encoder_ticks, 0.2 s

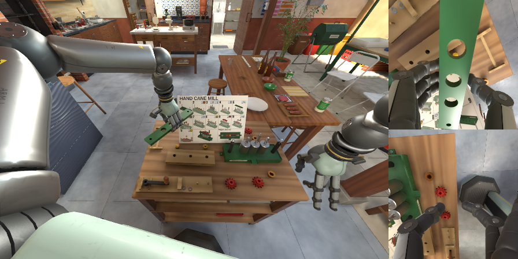R joints 134 62 -128 128 -79 16 -42, 417 -318 232, 1 1 -100, -97 -23 -1, 28, tips 0 -24 145, 23 102 129, 0 23 147, -23 100 132. L joints 119 35 -122 95 -73 22 31, 569 233 228, 1 -1 -100, 44 90 -1, 41, tips 0 30 144, 23 -28 146, 0 -29 146, -23 -29 146. Torso joints 751. Base. Camera 135 17 679, 68 15 -72, 22 -98 0
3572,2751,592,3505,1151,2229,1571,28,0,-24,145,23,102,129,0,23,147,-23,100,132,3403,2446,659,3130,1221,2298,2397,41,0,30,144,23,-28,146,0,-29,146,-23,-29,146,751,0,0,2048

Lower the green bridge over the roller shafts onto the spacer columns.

3574,2754,592,3508,1150,2229,1572,29,0,-23,145,23,102,129,0,22,147,-23,104,128,3395,2358,667,3073,1234,2331,2318,26,0,-11,123,23,-5,138,0,-5,138,-23,-4,138,751,0,0,2048
